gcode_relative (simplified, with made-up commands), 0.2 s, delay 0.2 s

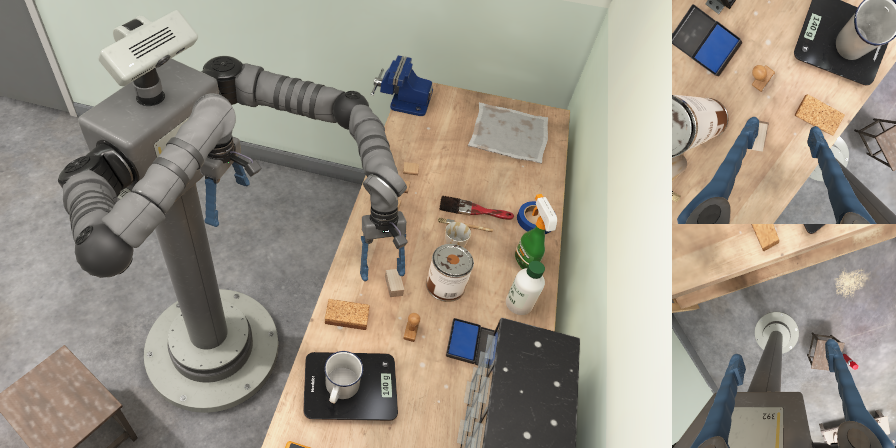R 327 -94 324, 0 0 -100, 16 -99 0, 124. L 674 58 142, 18 -18 -97, -73 -68 -1, 78. Camera 1019 -750 1344, -33 55 -76, 84 55 3

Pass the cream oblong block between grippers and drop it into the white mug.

T2 G91 G1 X-0.5 Y18.5 Z-27.1 A3.4 B2.9 C-0.1 S77.6
